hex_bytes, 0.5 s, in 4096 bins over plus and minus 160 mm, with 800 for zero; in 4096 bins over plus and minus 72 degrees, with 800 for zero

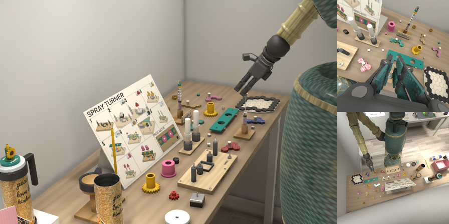R 275 717 1783, -52 82 23, 40 0 92, 11. Base. Camera 926, -1 41 91, 100 3 0

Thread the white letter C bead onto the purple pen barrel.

747805914800800800FF0800800800
